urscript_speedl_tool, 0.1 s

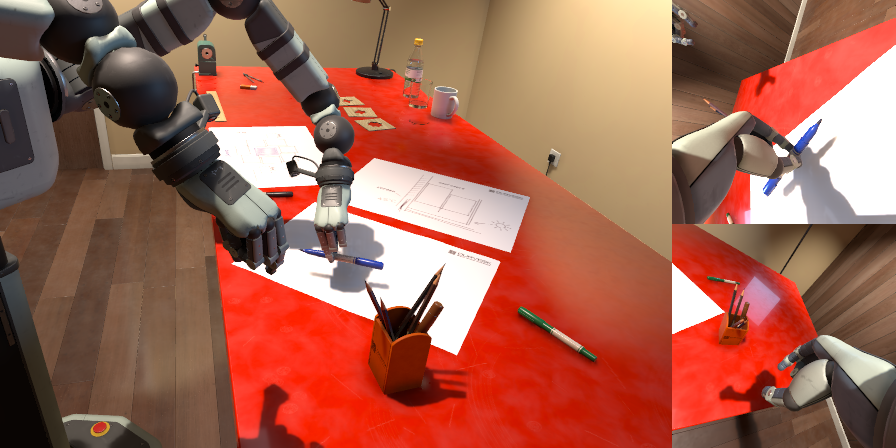R -64 302 441, 7 98 16, 89 1 -45, 17, tips 12 19 104, 13 59 105, 5 37 63, -9 34 56. L 28 472 721, 20 98 -3, 14 0 99, 2, tips 12 -28 105, 14 -48 106, 5 -37 55, -9 -35 49. Camera 525, 4 50 87, 100 -7 0

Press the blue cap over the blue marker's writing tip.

speedl(in_tool([-0.050, 0.019, 0.118, 0.00, 0.29, -0.11]), a=5) # right
rq_move(203) # right
set_thumb([0.000, 0.000, 0.000]) # right
set_index([0.000, 0.000, 0.000]) # right
set_middle([0.000, 0.000, 0.000]) # right
set_ring([0.000, 0.000, 0.000]) # right
speedl(in_tool([0.027, -0.168, -0.006, -0.26, 0.03, -1.17]), a=5) # left
rq_move(255) # left
set_thumb([0.000, 0.011, 0.011]) # left
set_index([0.001, -0.019, 0.018]) # left
set_middle([0.000, 0.000, 0.000]) # left
set_ring([0.000, 0.000, 0.000]) # left
